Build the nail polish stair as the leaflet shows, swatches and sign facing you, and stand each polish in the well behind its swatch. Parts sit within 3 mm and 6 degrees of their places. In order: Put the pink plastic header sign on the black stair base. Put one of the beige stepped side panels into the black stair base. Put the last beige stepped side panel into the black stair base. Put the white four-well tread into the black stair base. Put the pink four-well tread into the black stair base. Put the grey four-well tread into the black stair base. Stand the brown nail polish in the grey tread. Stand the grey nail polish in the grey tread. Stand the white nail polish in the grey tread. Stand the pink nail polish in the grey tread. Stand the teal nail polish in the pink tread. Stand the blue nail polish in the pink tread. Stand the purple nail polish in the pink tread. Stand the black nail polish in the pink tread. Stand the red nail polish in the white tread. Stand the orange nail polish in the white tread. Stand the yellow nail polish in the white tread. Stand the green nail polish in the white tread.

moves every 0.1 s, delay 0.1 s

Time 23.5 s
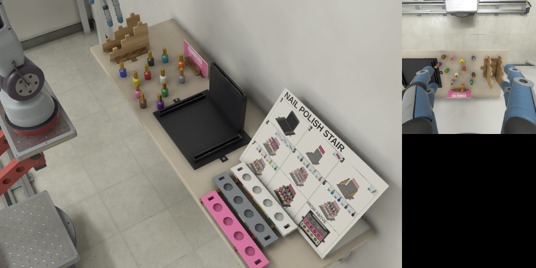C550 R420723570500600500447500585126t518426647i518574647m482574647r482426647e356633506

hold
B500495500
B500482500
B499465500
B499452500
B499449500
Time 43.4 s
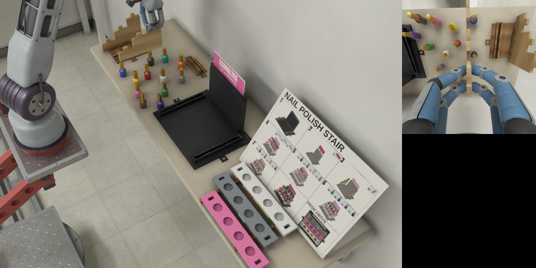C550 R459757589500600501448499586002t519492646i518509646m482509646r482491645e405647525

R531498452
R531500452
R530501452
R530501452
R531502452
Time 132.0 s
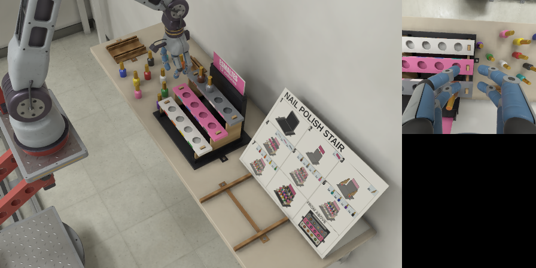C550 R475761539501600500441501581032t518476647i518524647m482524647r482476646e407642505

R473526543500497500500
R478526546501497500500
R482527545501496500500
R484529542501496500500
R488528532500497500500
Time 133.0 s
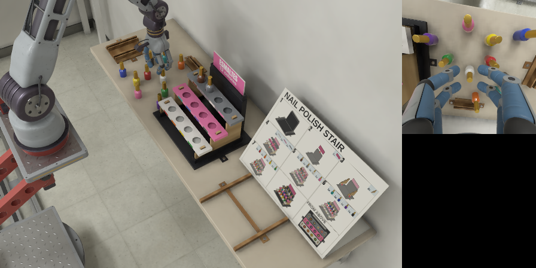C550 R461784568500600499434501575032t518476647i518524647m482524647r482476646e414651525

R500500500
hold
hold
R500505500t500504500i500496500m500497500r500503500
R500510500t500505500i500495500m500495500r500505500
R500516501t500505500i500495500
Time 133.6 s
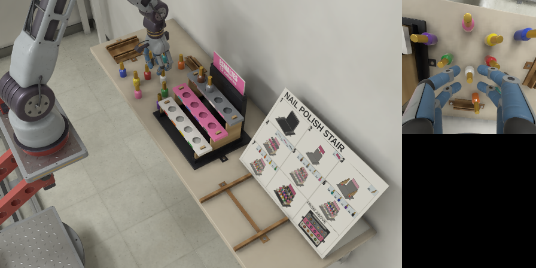C550 R461786568500600499434501575026t518479647i518521647m482522647r482478646e414652526

R500517501t500505500i500495500m500495500r500505500
R500514501t500505500i500495500m500495500r500505500
R500507500t500505500i500495500m500495500r500505500
Rt500505500i500495500m500495500r500505500
Rt500505500i500495500m500495500r500505500
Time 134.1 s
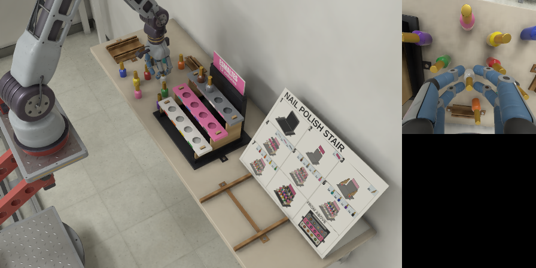C550 R461792568500600500434501575012t518487647i518514647m482515647r482485647e417655529

Rt500505500i500495500m500495500r500505500
Rt500505500i500495500m500500499r500500499
Rt500505500i500495500r500500499
Rt500504500i500494500m500500499
Rt500501499i500497499m500496499r500504499
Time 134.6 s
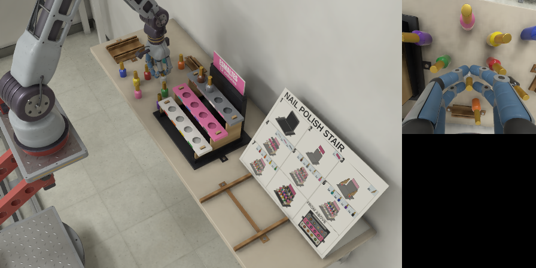C550 R461792568500600500434501575000t518494647i518508647m482515646r482485646e417655529

Rt500505497i500492496m500489497r500511497
Rt500502498i500496497m500493498r500506498
hold
Rt500502499
R500497500
R500492500
R502483497
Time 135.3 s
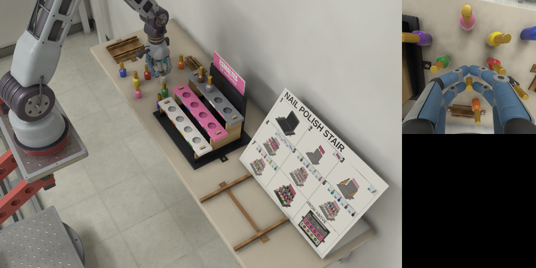C550 R461790568500600500434501575000t518494646i518507646m482513647r482486646e416654528

R506473492501501500500
R510463484500502500500
R515458478500503500500
R518457473500503500500
R521459468500503500500
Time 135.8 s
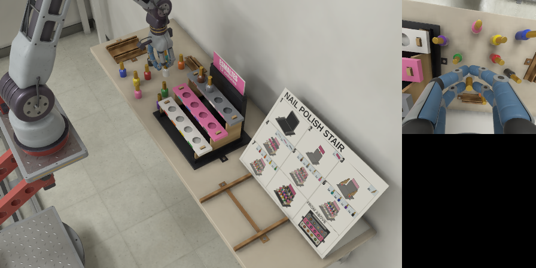C550 R466773560501600500437500578000t518494646i518507646m482513647r482486646e410646517

R522462465499503500500
R524465463499503500500
R525468462500503500500
R527471460500503500500
R528474459499503500500
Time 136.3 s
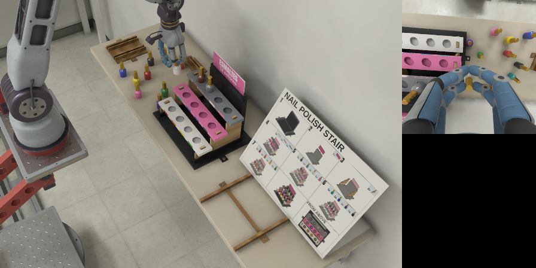C550 R478755541500600501441500581000t518494646i518507646m482513647r482486646e407642504

R528476458499503500500
R529478458
R532480458500502500500
R536485460499503500500
R540492463499503500500
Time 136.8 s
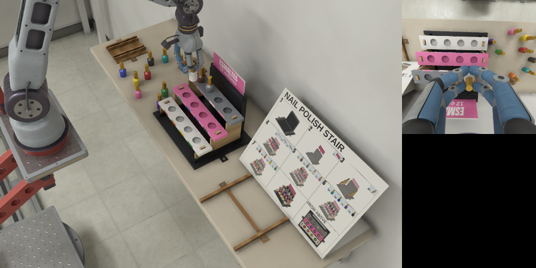C550 R494744520500600500445500583000t518494646i518507646m482513647r482486646e411642497

R541502471499503500500
R541515480500503500500
R532522489
R520523494500501499500
R507517498
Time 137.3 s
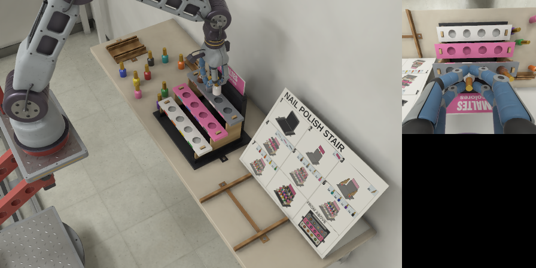C550 R511751510500600500448500585000t518494646i518507646m482513647r482486646e426650495

R502511499
R500504500
hold
hold
R500500500
hold
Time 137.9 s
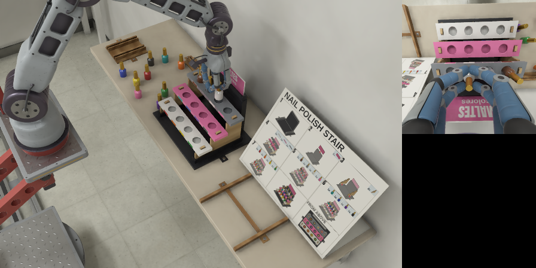C550 R511754510500600500448500586000t518494646i518507646m482513647r482486646e427650495

hold
R500504500
R499507500
R499511500
R500511500
R500509500
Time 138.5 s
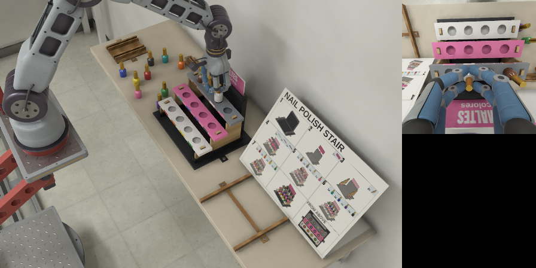C550 R511758510500600500448500586000t518494646i518507646m482513647r482486646e428651495

R500505500
hold
hold
hold
hold
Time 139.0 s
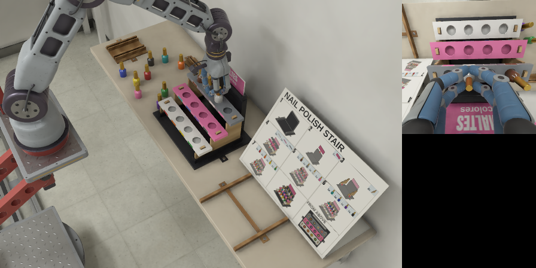C550 R511759510500600500448500586000t518494646i518507646m482513647r482486646e429651496

R500499500m500495498
Rt500497500i500502500m500499499r500502499
R500499500t500489501i500510501m500505500r500495500
R500499500t500483501i500516501m500510500r500490500
Rm500510500r500490500
Ri500509500m500507500
Rm500503500r500497500
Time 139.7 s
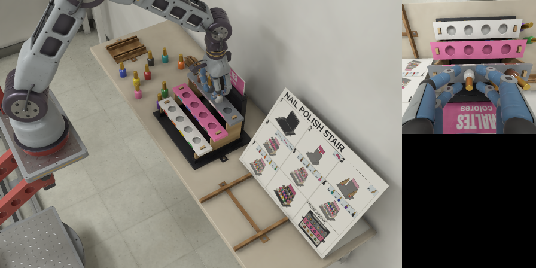C550 R511758510500600500448500586029t518477647i518522647m482523646r482477646e428651496

hold
R500497500
R500492500
R495485503
R486481507
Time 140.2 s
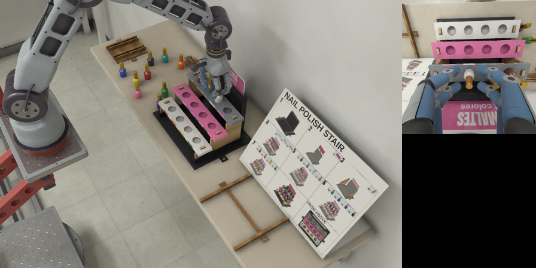C550 R511755510501600500448500586031t518476647i518524647m482524646r482476646e427650495

R472485514
R460497520
R452509524
R449515525
R449517525
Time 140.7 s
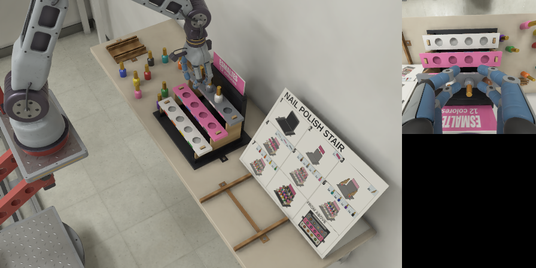C550 R491755520501600500448501585031t518476647i518524647m482524646r482476646e413643498

R450519525
R451520525500500501500
R451520524
R451520524
R451521524
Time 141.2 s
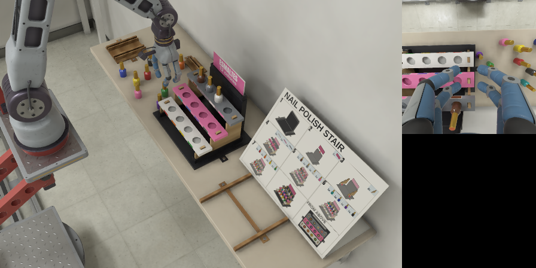C550 R466765533501600499448501586031t518476647i518524647m482524646r482476646e402640501

R452522524
R452523524
R454524523
R457525521
R466524516
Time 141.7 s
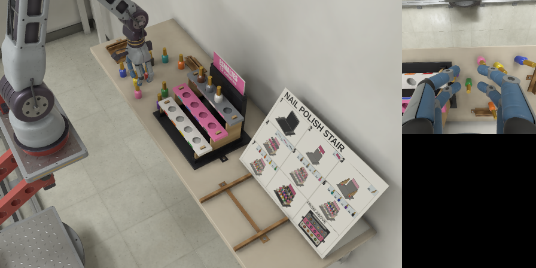C550 R443777545501600499448501586031t518476647i518524647m482524646r482476646e397639508

R478522511
R489517505
R496511502
hold
R500502500
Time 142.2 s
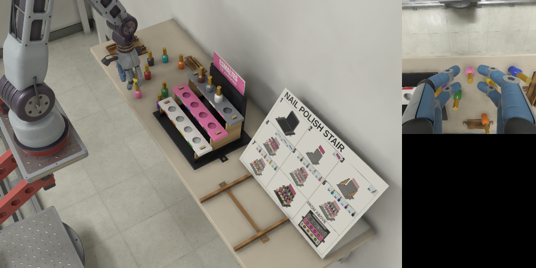C550 R437784548500600500448500585031t518476647i518524647m482524646r482476646e400641513

R500500500
hold
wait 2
R501505501t500503500i500498500m500499500r500501500
R501510502t500506500i500495500m500495500r500505500
R502516503t500506500i500495500
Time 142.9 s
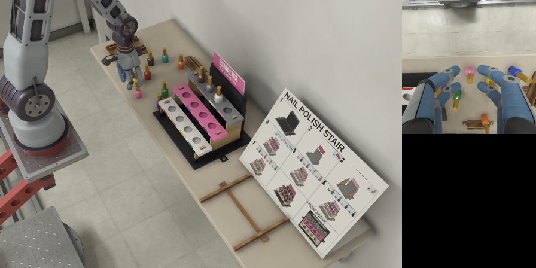C550 R437785548500600500448500585029t518478647i518523647m482524646r482476646e401642515

R501517502t500506500i500495500m500495500r500505500
R501514501t500506500i500495500m500495500r500505500
R500507500t500506500i500495500m500495500r500505500
Rt500506500i500495500m500495500r500505500
Rt500506500i500495500m500495500r500505500
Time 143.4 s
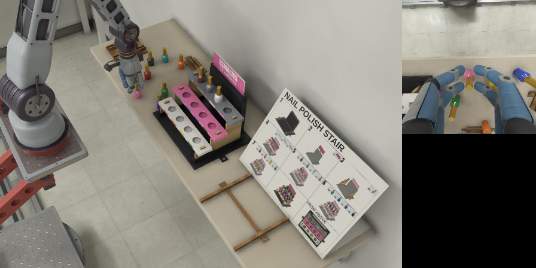C550 R437792549500600500448500585012t518488647i518515647m482516647r482484646e405645519

Rt500506500i500495500m500495500r500505500
Rt500505500i500495500m500499500r500501500
Ri500494500m500500499r500500499
Ri500494499m500500499r500500499
Rt500503499i500497499m500496499r500504499
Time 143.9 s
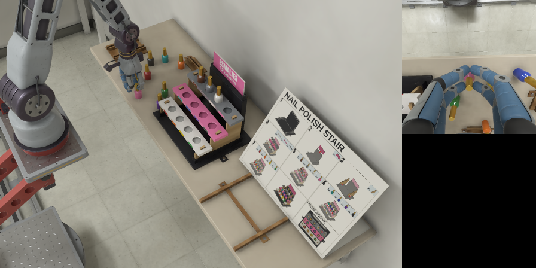C550 R438792549500600500448500585000t518495647i518509647m482515647r482486647e405645519

Rt500508496i500492495m500489496r500511496
Rt500505497i500496497m500493498r500507498
Rt500504498
hold
R500497500
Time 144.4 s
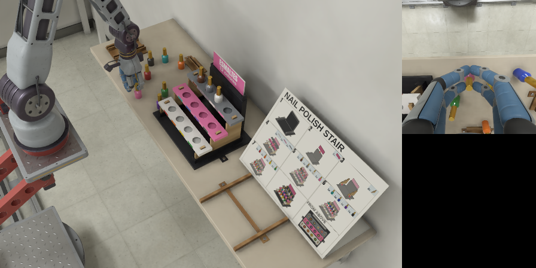C550 R437792549500600500448500585000t518496646i518509646m482513647r482487647e405645519

R500492500
R502483495t500503498
R506475487
R511470475
R515470464
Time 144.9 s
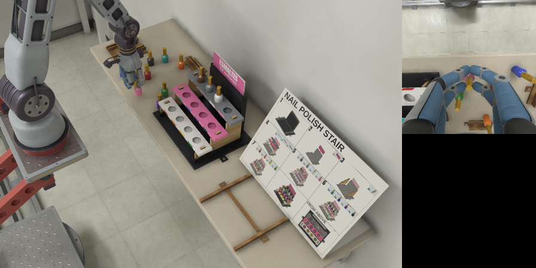C550 R440782544500600500448500585000t518496646i518509646m482513647r482487647e399640510

R519472457t500503499i500496499
R521475454
R524477454
R527478455i500496498
R533479458
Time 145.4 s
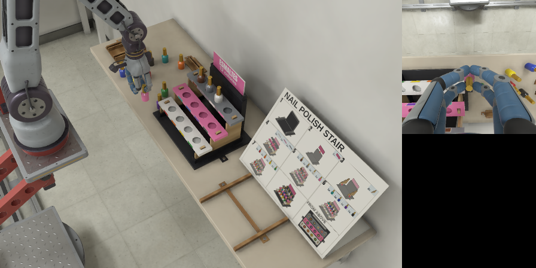C550 R451769521500600501448499586000t518496646i518509646m482513647r482487647e393636495

R539479463
R544480469t500502498
R548481475
R551483481t500502499
R554484486i500497499
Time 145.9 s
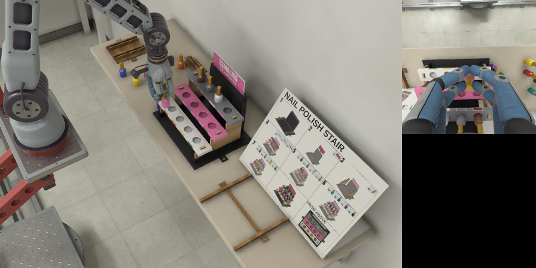C550 R472759506500600500448500586000t518495646i518508646m482513647r482487647e400638491

R555485490
R555485491
R555486491
R555486491
R554489491
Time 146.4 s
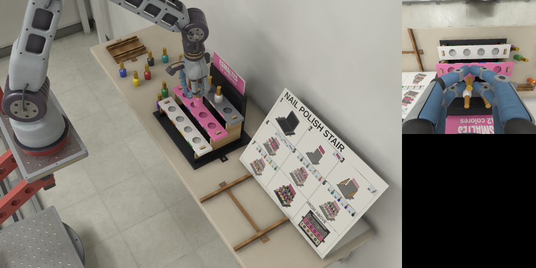C550 R500752501499600500448500585000t518495646i518509646m482513647r482487647e417645491

R552492491
R543499493
R528506495
R514510498
R506508499
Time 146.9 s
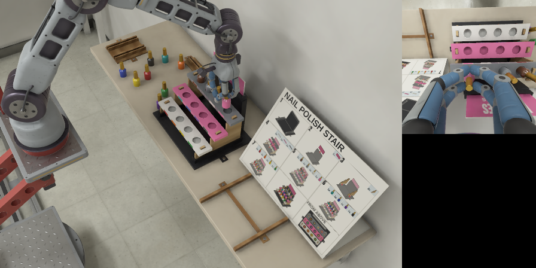C550 R518752497499600500448500586000t518495646i518509646m482513647r482487647e431653491

R502504500
hold
Rt500503499
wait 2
R499504501
R499508501
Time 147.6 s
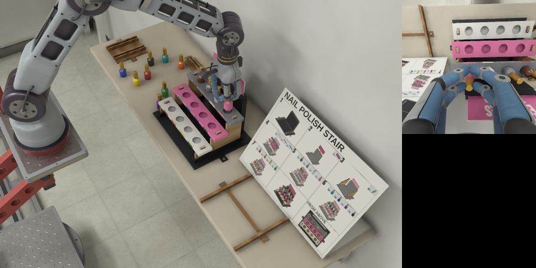C550 R519753497500600500448500586000t518496646i518509646m482513647r482487647e432653491

R499512501
R500512500
R500509500
R500506500
hold
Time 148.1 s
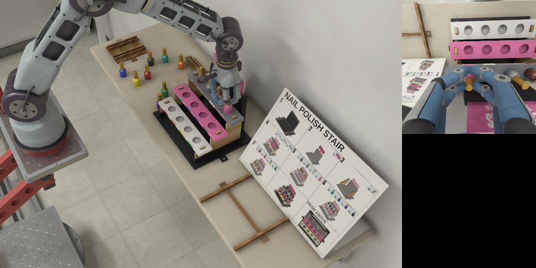C550 R518758498500600500448500585000t518496646i518509646m482513647r482487647e433654491

hold
hold
R500500500t500500499i500498499m500495498r500505498
R500499500t500492500i500506500m500501499r500498499
Rt500482501i500514501m500508500r500492500
R500499500t500481500i500516501m500510500r500490500
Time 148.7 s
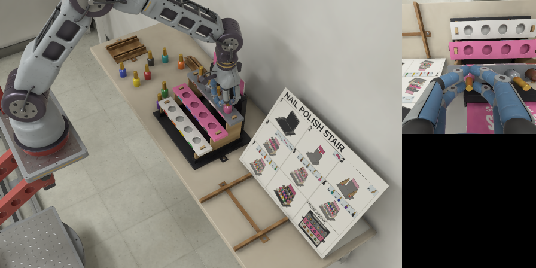C550 R518759498500600500448500586004t518491646i518511646m482514646r482485646e433654491

hold
Rt500495500
Ri500502500
R500497500t500501500i500499500
R500491500t500501500i500499500
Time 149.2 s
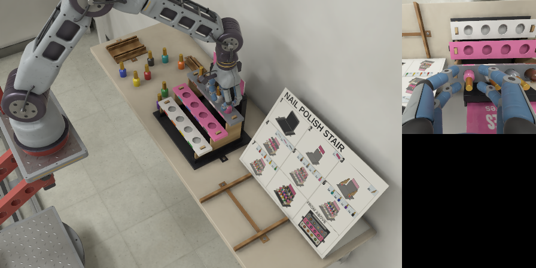C550 R518758498500600500448500586034t518475647i518525647m482524647r482476646e433654491

R497482503
R493472508500501500500
R483472518
R472483530500502500500
R463498540500502501500
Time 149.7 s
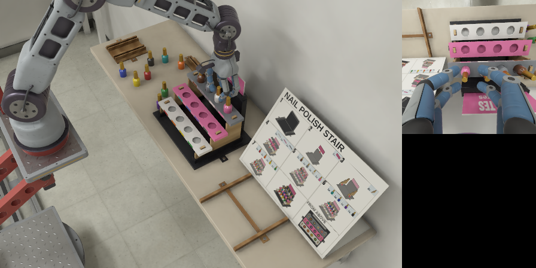C550 R514748503500600500449500586032t518476647i518524647m482524647r482476646e425649493

R461507543500503501500
R461512543
R461515542501502500500
R463517543501502500500
R464517544500503500500
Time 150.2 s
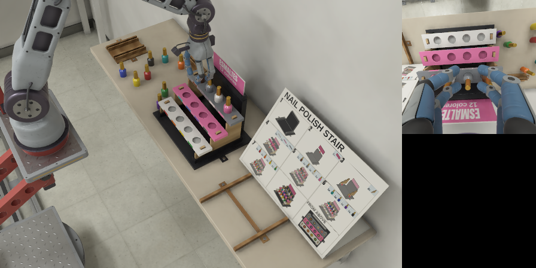C550 R495753524500600500453500588032t518476647i518524647m482524647r482476646e414644500

R466516546500503500500
R468516547
R471517548501502501500
R473517549501502501500
R475517551501503500500
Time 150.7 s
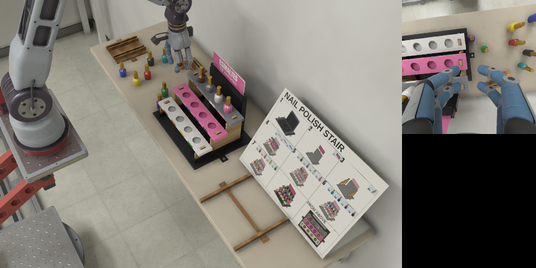C550 R479761548500600500457500590032t518476647i518524647m482524647r482476646e411645511

R477516552
R479517553500502500500
R481516553500502500500
R482517554501503501500
R482518553501503500500
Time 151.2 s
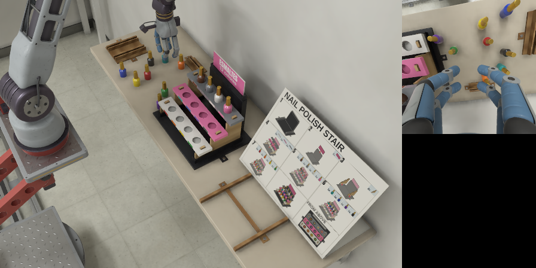C550 R468770575500600499460501592032t518476647i518524647m482524647r482476646e412651526

R483520552501502500500
R484522549501502500500
R488522539
R491522524
R496517511
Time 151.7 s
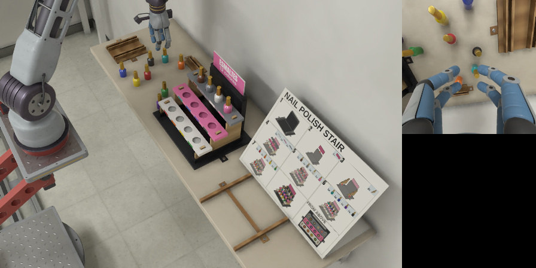C550 R460780598500600500463500593032t518476647i518524647m482524647r482476646e414660541

R499511504
R500505501
hold
R500500500
hold
